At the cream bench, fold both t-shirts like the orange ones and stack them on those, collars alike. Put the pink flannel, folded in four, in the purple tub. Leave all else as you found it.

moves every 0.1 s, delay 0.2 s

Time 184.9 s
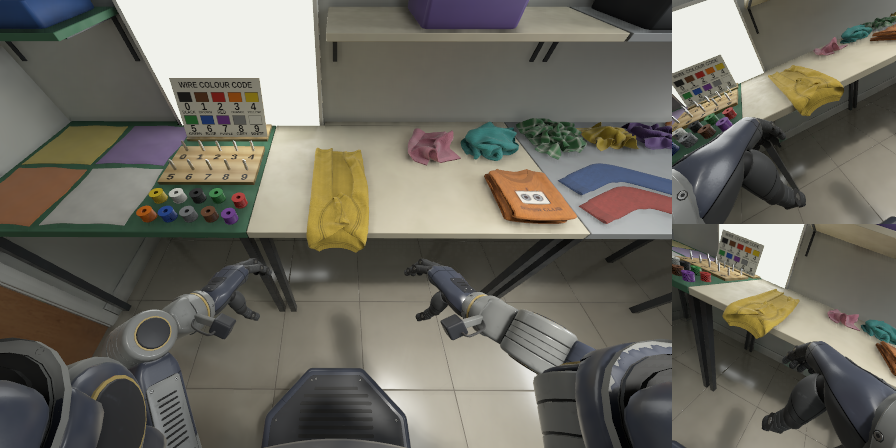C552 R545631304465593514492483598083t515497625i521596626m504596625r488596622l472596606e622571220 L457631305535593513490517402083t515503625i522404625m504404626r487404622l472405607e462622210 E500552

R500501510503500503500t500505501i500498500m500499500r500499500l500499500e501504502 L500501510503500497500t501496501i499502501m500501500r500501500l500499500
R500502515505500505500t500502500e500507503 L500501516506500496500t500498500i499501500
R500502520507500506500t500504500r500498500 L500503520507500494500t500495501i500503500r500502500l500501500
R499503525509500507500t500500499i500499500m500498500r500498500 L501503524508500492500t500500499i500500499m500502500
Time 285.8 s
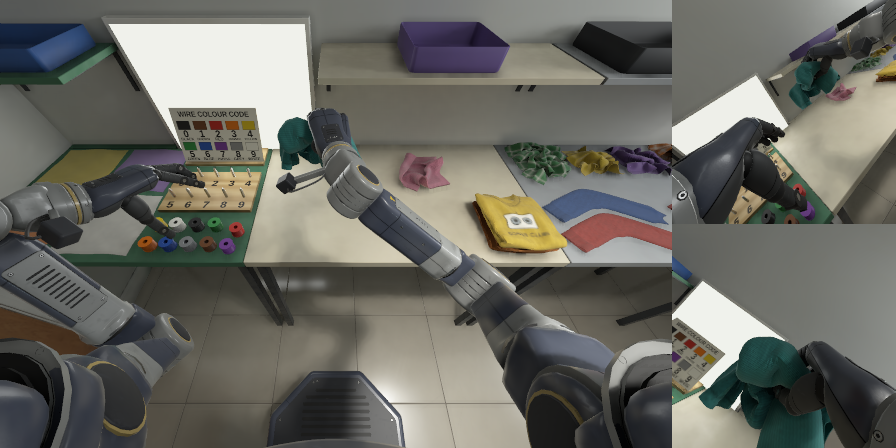C552 R489577374480564574484423562009t518541622i520565626m504565625r487559622l472560609e566608297 L427585329530591528465538414093t515507624i521399626m504399625r488399622l472399604e419620274 E500552

R501480499e500480500 L501480499e500480500
R501479499e500480500 L501479499e500480500
R501479499e500480500 L501479499e500480500
R501480499e500481499 L501480499e501480500
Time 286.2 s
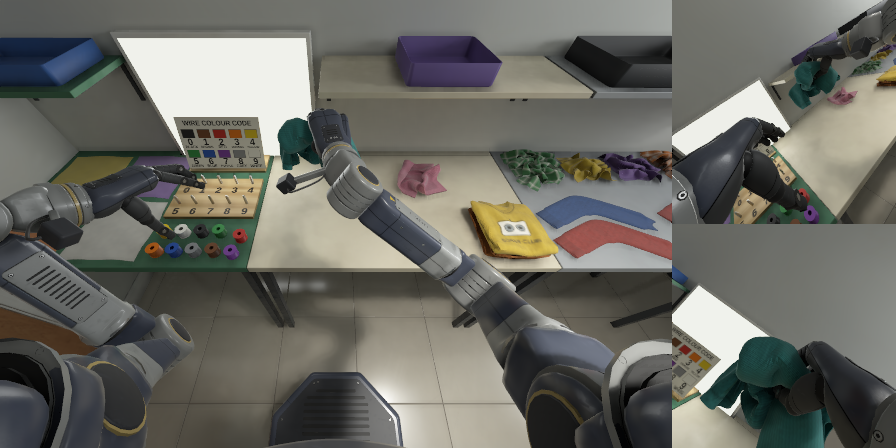C552 R489577374480564574484423562009t518541622i520565626m504565625r487559622l472560609e567608297 L427586329530591528465538414093t515507624i521399626m504399625r488399622l472399604e419621273 E500552

R501480498e500481499 L501479499e501480500
R501478498e500480500 L501479499e500479500
R501479499e500480500 L501479498e500480500
R501480499e500480500 L501480498e501481500
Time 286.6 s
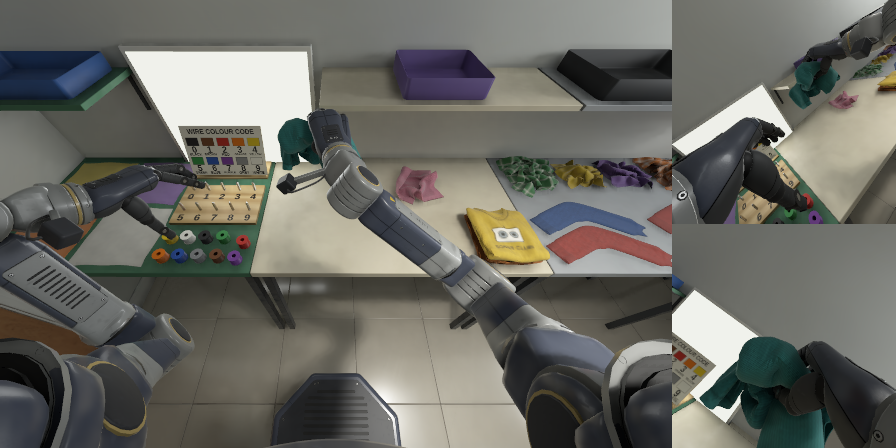C552 R489577374480564574484423562009t518541622i520565626m504565625r487559622l472560609e567608297 L427586329530591528465538414093t515507624i521399626m504399625r488399622l472399604e419621273 E500552

R501483499e500482498 L501483499e503482498
R501487499e501485497 L501488499e504486495
R501493499e500492498 L501493499e503492497
hold
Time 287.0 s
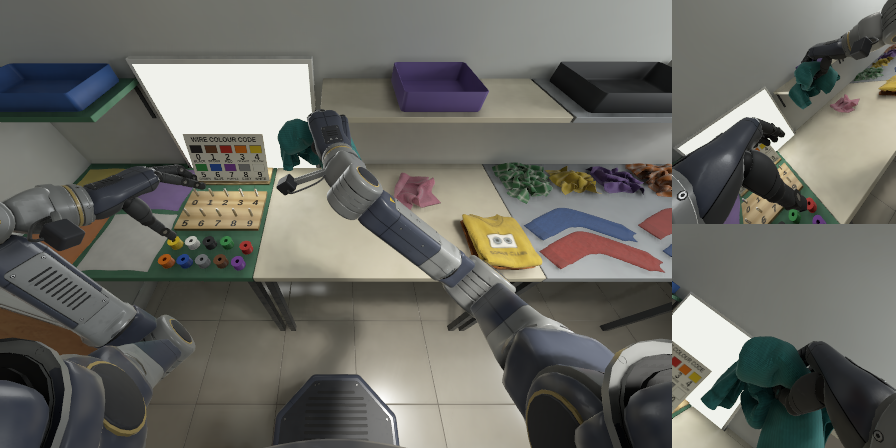C552 R488578374480564574484423562009t518541622i520565626m504565625r487559622l472560609e567608297 L427587329530591528465538414093t515507624i521399626m504399625r488399622l472399604e420621273 E500552

hold
R501498499
hold
hold
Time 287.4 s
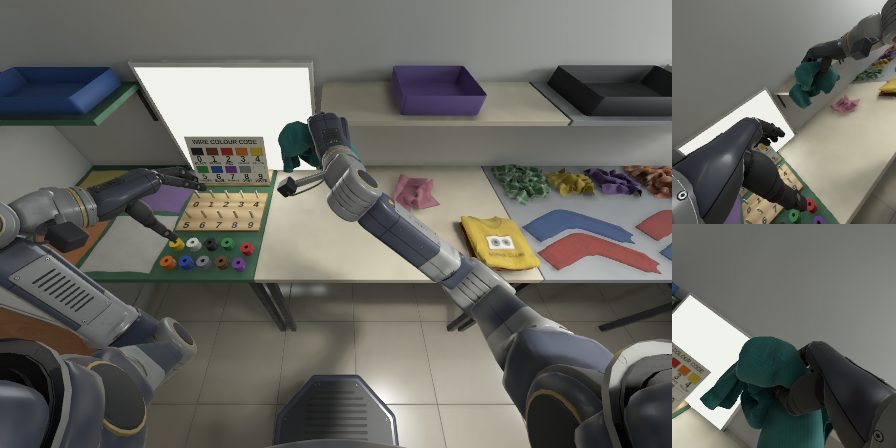C552 R488579374480564574484423562009t518541622i520565626m504565625r487559622l472560609e567608296 L427587329530591528465538414093t515507624i521399626m504399625r488399622l472399604e421621272 E500552

hold
hold
E500495
E500478
E500458
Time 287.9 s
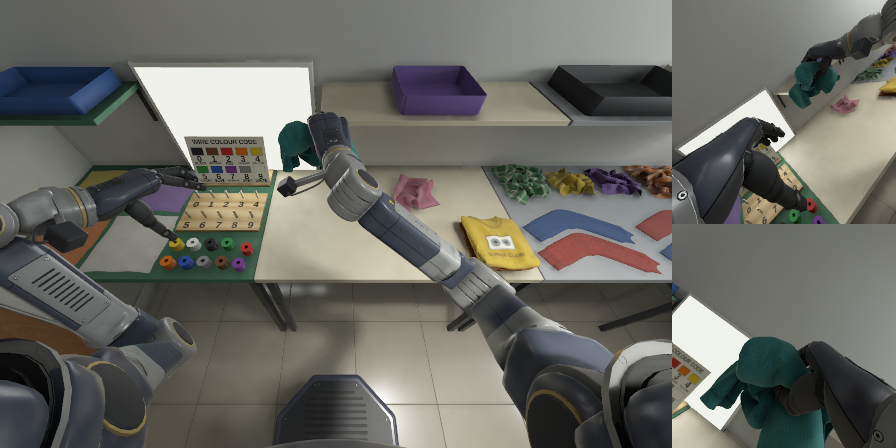C552 R488579374480564574484423562009t518541622i520565626m504565625r487559622l472560609e567608296 L427587329530591528465538414093t515507624i521399626m504399625r488399622l472399604e420620272 E500552

E500450
E500461
hold
hold
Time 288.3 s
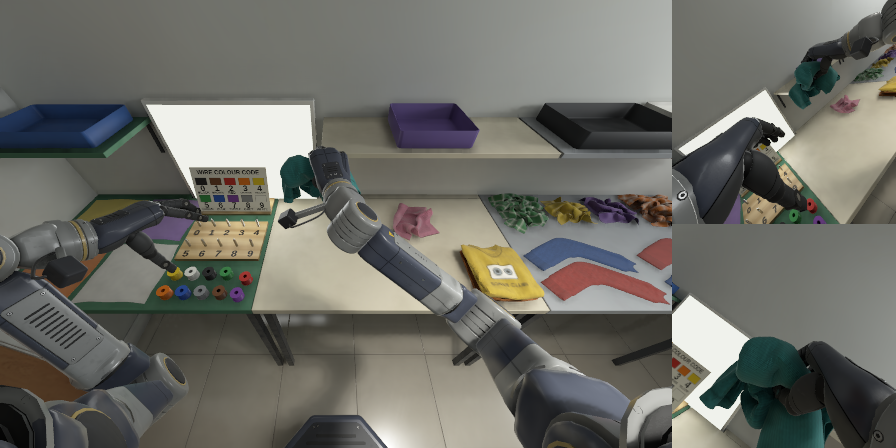C544 R488582372480564574484423562009t518541622i520565626m504565625r487559622l472560609e567610294 L427590327530591528465538414093t515507624i521399626m504399625r488399622l472399604e420623270 E500544

hold
hold
hold
hold
hold
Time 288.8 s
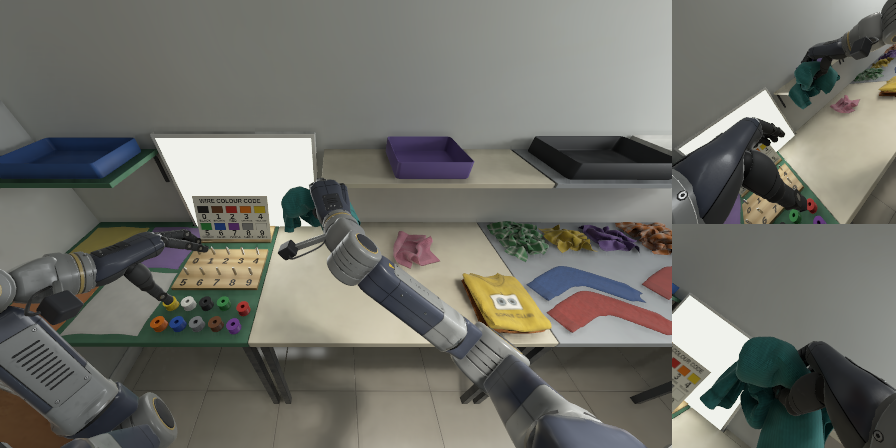C540 R488583371480564574484423562009t518541622i520565626m504565625r487559622l472560609e567612293 L427591326530591528465538414093t515507624i521399626m504399625r488399622l472399604e420625269 E500540

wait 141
L501499501499500498500t500498501r500501500l500501500
L501500505497501497500t500493502i500503501m500502500r500503500l500502501e495498499
L502501509496501495500t500498500i500501500m500501500l500502501e491497498
L502501511495501492500t500492501i500504501m500502500r500504500l500503502e490497498
L503501514493501490500t500503499i500498499m500503500l500499499e490495500
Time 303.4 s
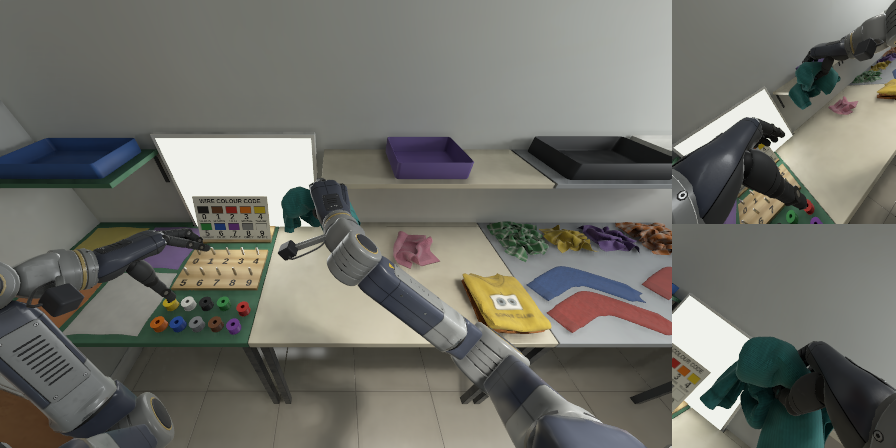C540 R488583371480564574484423562009t518541622i520565626m504565625r487559622l472560609e567612293 L427592327533591525465536413089t515504625i521400626m504400625r488401622l472400605e419624269 E500540

L504501516492501489500t500500499i500502499m500505500r500504500l500501501e490494501
L505502516492501489500t500500499i500503498m500505500r500504500l500501501e491495501
L506502516493501488500m500505500r500505500l501507503e492495501
L506502516493501488500t500497500i500502498m500505500l501503501e496496504
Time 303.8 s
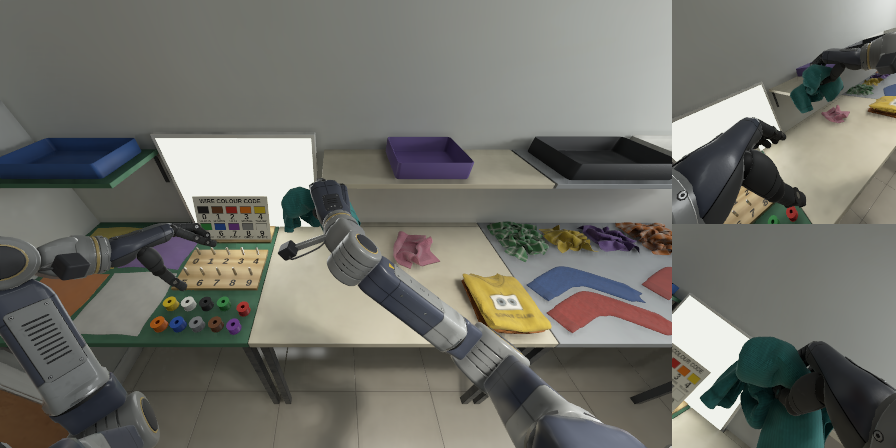C540 R489583371480564574484423562009t518541622i520565626m504565625r487559622l472560609e567612293 L429593334547587514469531410082t515502625i521406628m504404625r488405622l472401605e415622269 E500540

L506502516493500488500t500497500i500500499m500505500r500504500l500505502
L508502516493500488500t500497500i500504500m500504500
L508503515493500488500t500497500m500504500r500504500l499502501
L508503515493500487500t500497500i500504500l500501500
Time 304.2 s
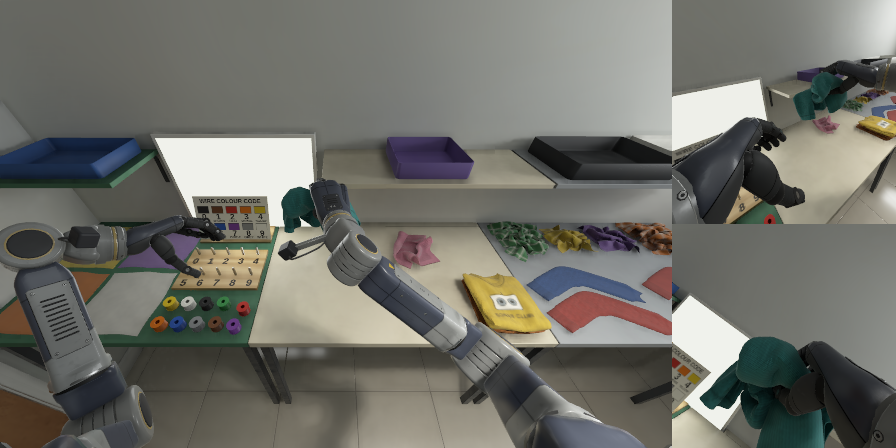C540 R489583371480564574484423562009t518541622i520565626m504565625r487559622l472560609e567612293 L432593341563578504473526407074t515499625i521409626m504410625r488410622l473410609e413620271 E500540

L508502514493500487500t500497500i500503500m500503500l500502500
L509502514493500488500t500497500r500501500
L509502514493500488500t500497500i500502500m500502500r500502500
L510502514493499487500t500497500
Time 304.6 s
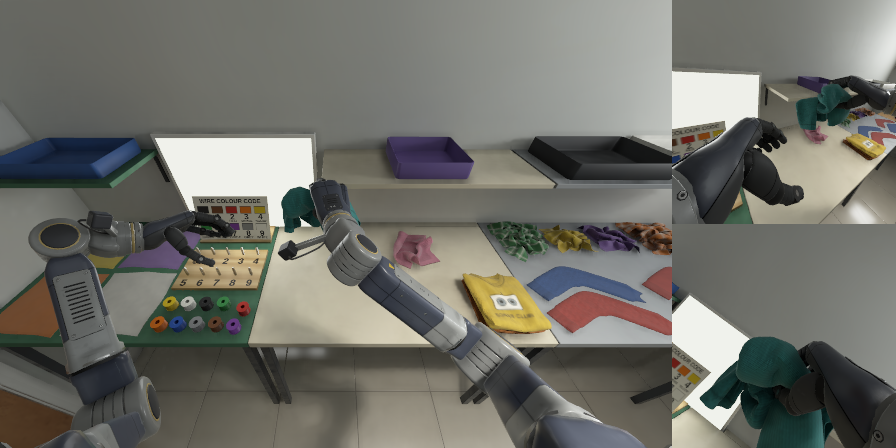C540 R489583371480564574484423562009t518541622i520565626m504565625r487559622l472560609e567612293 L435594348577564495477520405067t515495625i521414626m504414625r488413622l473415610e415619274 E500540

L511503514493499486500t500496500i500502500m500502500l499498499
L511503515493499485500t501487499i500507499m500505499l499498499
L512503515492498485500t500499500i500501500m500501500r500501500l499498499
L513503515492498485500t500501500
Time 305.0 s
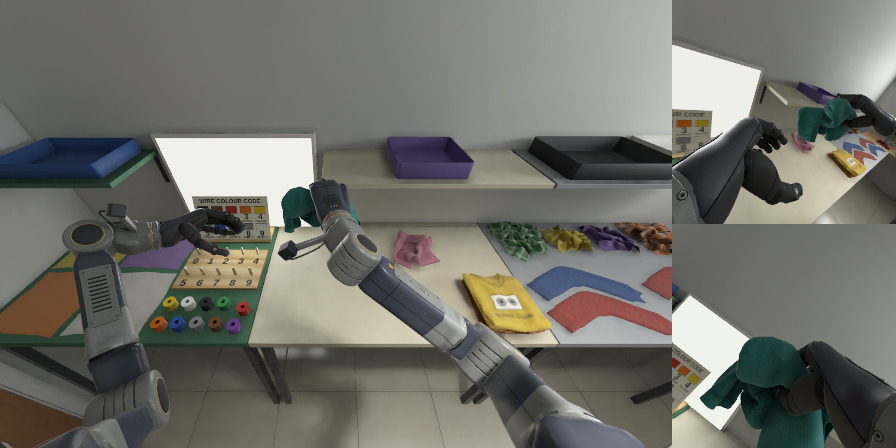C540 R488583371480564574484423562009t518541622i520565626m504565625r487559622l472560609e567612293 L440595354588546489481514403060t515491625i521416626m504416625r488415622l473416611e417619276 E500540

L514504514492498484500i500498500r500501500
L516504513493498485500
L517503512494498487500
L517502510495498489500
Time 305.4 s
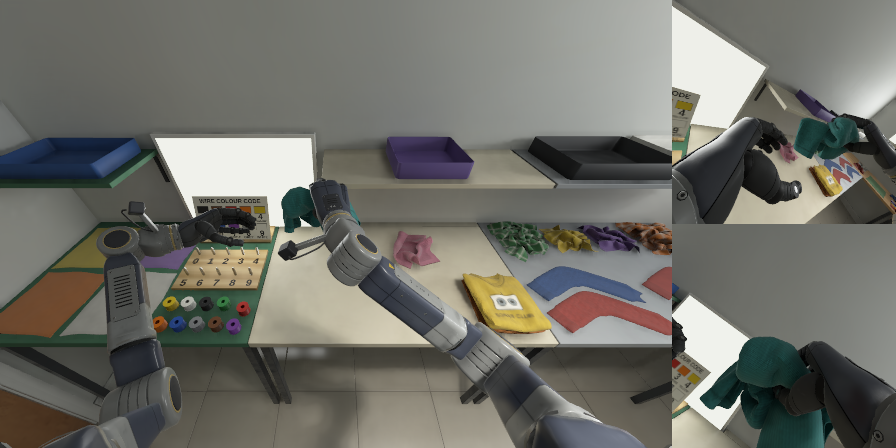C540 R488583371480564574484423562009t518541622i520565626m504565625r487559622l472560609e567612293 L446596361597522488486505401058t515489625i521417625m504417625r488416622l473418611e421620278 E500540

L518501507496498490500r500501500
L519501504498499493500
L520500502499499495500
L522500501
